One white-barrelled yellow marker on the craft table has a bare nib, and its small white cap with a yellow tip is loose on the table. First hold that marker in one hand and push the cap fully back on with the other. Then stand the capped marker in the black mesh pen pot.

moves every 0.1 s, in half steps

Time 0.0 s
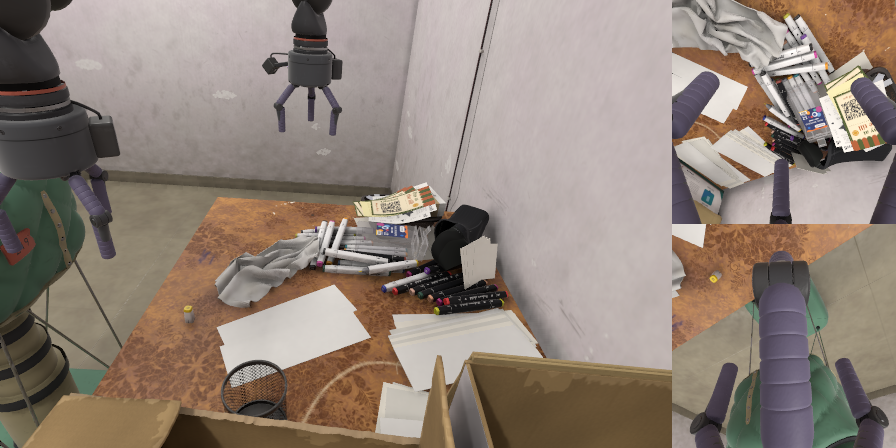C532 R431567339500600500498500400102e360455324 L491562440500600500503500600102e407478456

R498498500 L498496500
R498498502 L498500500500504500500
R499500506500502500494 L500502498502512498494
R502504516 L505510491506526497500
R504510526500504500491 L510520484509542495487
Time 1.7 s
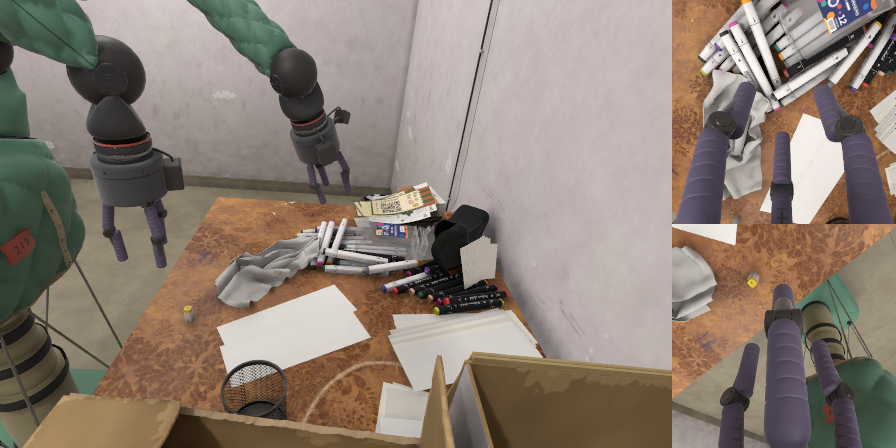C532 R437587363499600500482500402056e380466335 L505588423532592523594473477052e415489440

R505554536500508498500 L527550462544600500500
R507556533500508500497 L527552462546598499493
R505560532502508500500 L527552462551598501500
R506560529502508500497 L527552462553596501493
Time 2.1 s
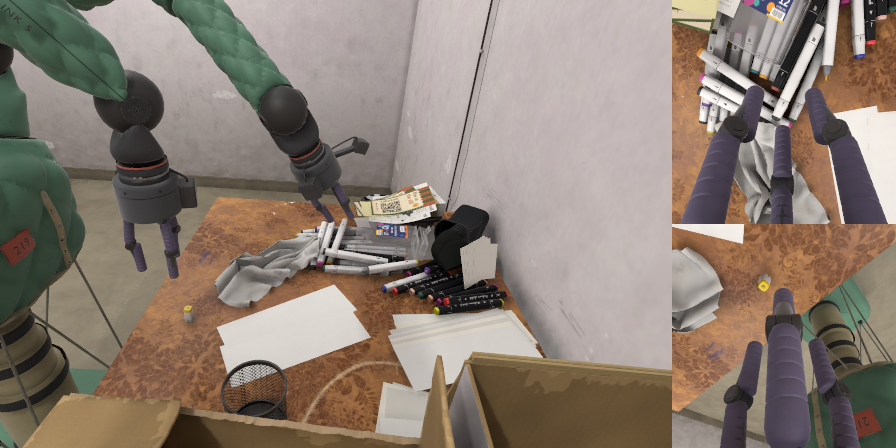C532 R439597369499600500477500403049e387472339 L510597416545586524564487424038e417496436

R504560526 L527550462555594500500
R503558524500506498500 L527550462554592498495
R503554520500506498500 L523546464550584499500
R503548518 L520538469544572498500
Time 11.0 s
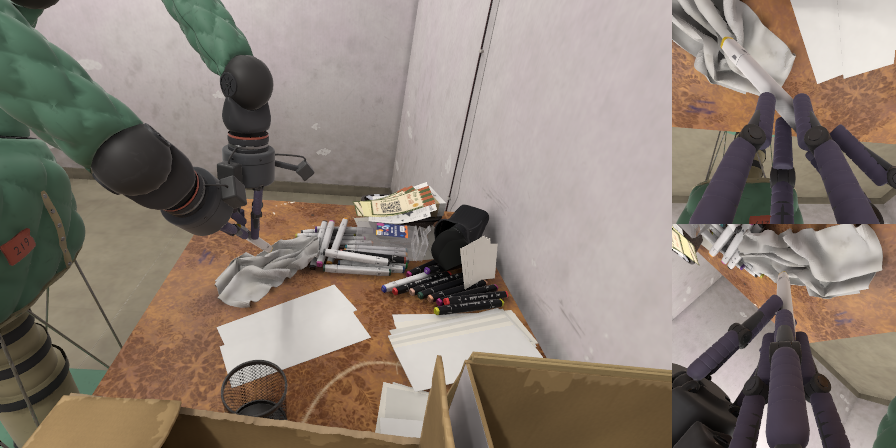C532 R465587381526573563474568432015e390479327 L469593390498600492560495420018e410481435

R493490497
hold
R496492499
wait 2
R496494501 L500498502500498500520
hold
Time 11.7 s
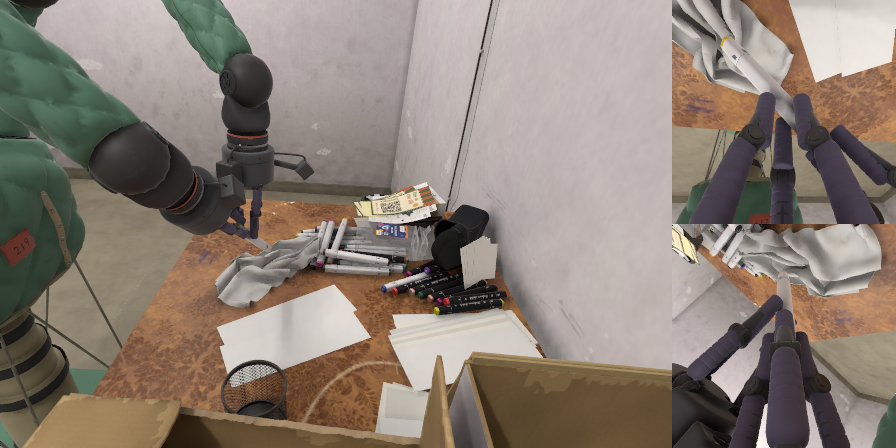C532 R465587381526573563474568432015e390479327 L468592390498600492560495420018e409481435

hold
hold
L498498502500500500500
hold
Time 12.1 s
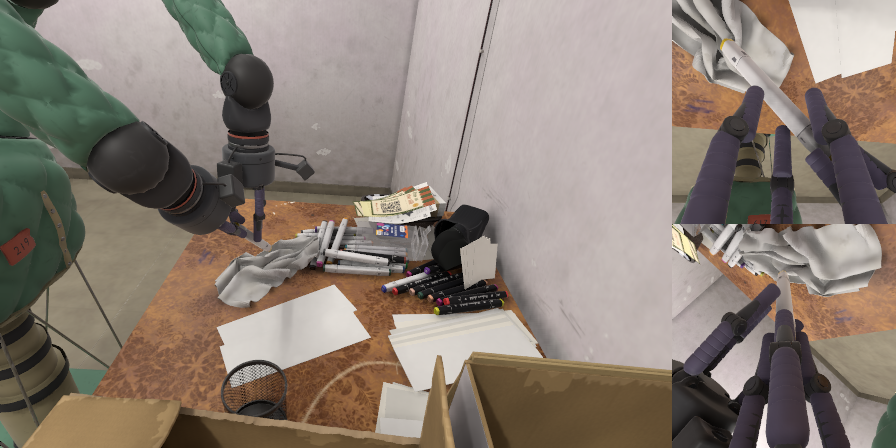C532 R465586381526573564474569432015e389479327 L469593390498600492561495421038e410481435

L498492502
L498484502
R497492494496500501500 L499466504
R498486484492502499500 L497444508
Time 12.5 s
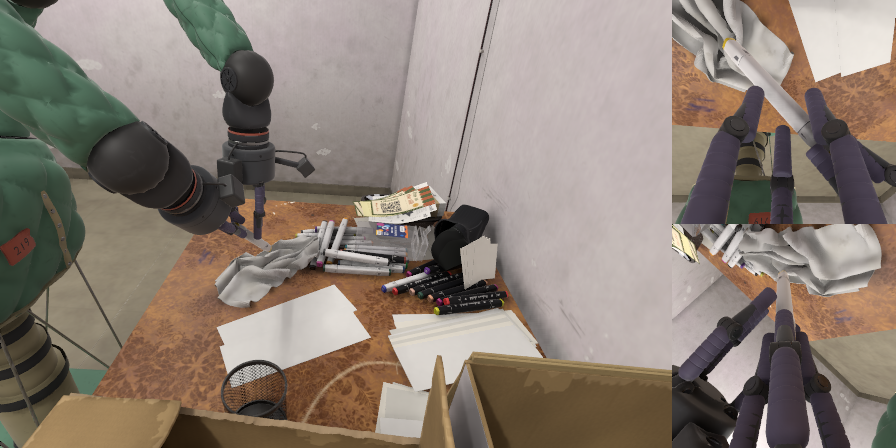C532 R465586381525573563474568432015e389479327 L469591390498600492561495421038e409480435

R498474460484504500500 L497424519
R501462433476508501500 L493408533
R501450407466510501500 L490406546
R503444391460514502500 L492416554
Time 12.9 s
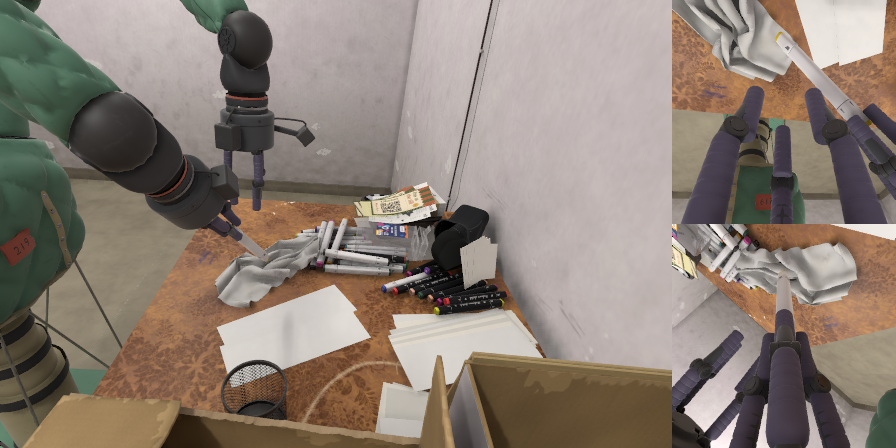C532 R465581371527580553471560425015e385472325 L468577395498600492561495421038e404473439

R505440382454514503500 L491434550
R507442378452516503500 L493454539
R509448378452516501500 L495470525
R511454377452516501500
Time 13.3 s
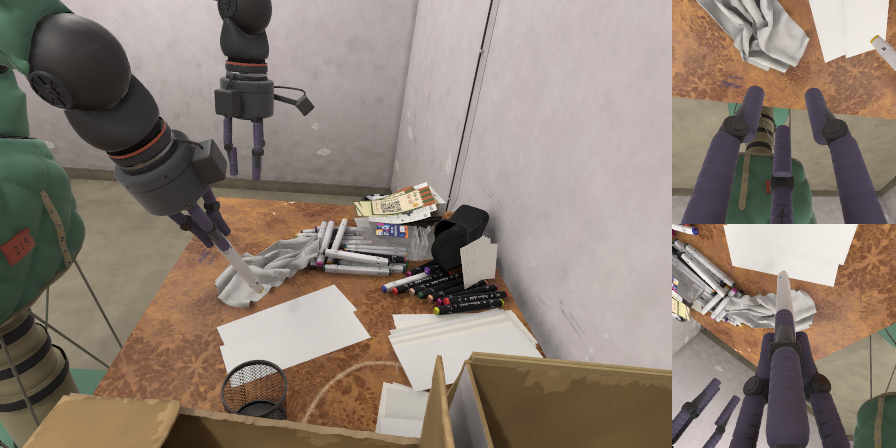C532 R466572351530591529464539415015e378464323 L467568401498600492561495421038e400468444

R511462381452516501500
R512474389454514503500 L496496503
R511484406462512501500
R506490430470510500500
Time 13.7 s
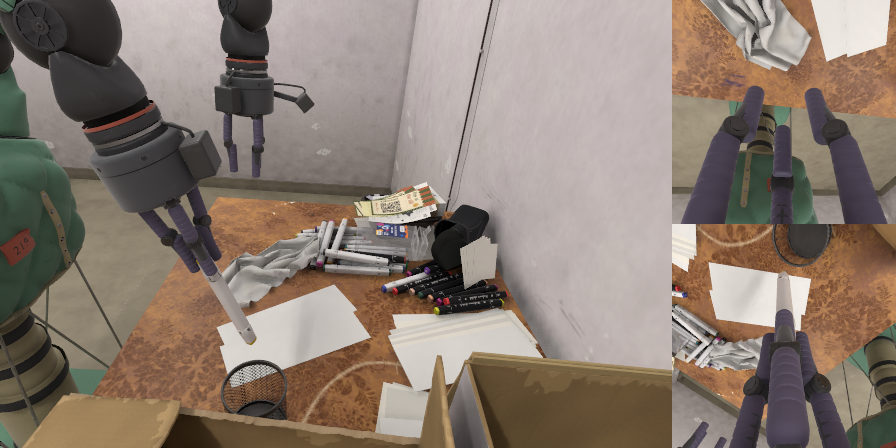C532 R468568332530595503457517411015e375463323 L467568402498600492561495421038e399467445

R504494455
R501496480490504499500
hold
hold
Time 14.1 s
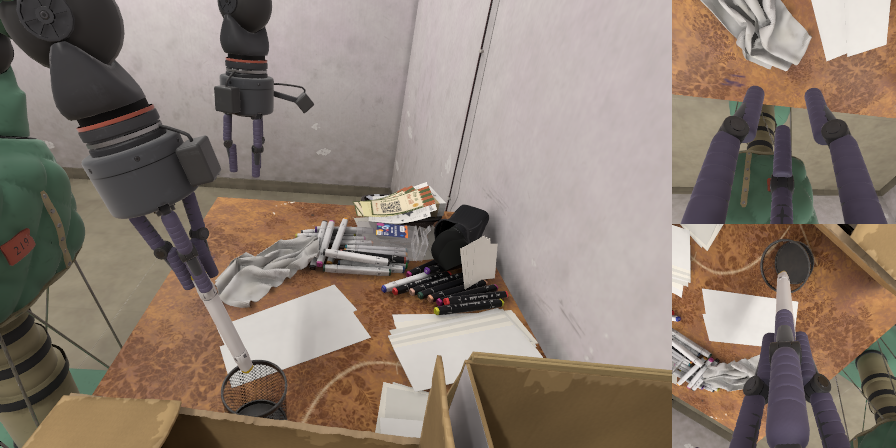C532 R469568327531595495454510412015e376463323 L467568402498600492561495421038e399467445

hold
hold
hold
R498506500
R498520500
